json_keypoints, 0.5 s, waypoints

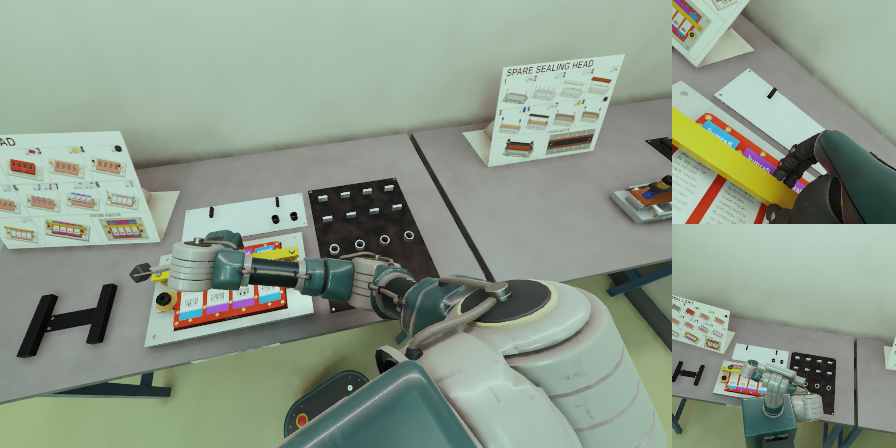R 495 54 948, 0 0 -100, 95 -31 0, 21, tips 15 29 124, 23 64 125, 7 64 125, -10 43 56, -22 42 51. Base. Head -30 56. Camera 115 -37 1541, 48 -28 -83, -50 -87 0
{"arm": {"points": [494.5, 53.4, 1067.9, 475.7, 60.2, 947.9, 514.2, 47.5, 948.0], "thumb": [14.6, 28.9, 124.1], "index": [23.3, 64.3, 125.4], "middle": [6.8, 64.5, 124.9], "ring": [-10.5, 43.1, 55.7], "little": [-21.9, 41.9, 51.0]}, "base": [0.0, 0.0, 0.000], "head": [-0.521, 0.979]}

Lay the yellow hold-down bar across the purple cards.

{"arm": {"points": [493.6, 53.3, 1050.8, 482.1, 57.7, 930.8, 506.1, 49.7, 930.8], "thumb": [16.6, 40.9, 121.2], "index": [22.3, 58.2, 123.4], "middle": [5.8, 59.4, 122.9], "ring": [-10.7, 43.5, 55.5], "little": [-21.4, 41.6, 51.4]}, "base": [0.0, 0.1, 0.000], "head": [-0.518, 0.977]}
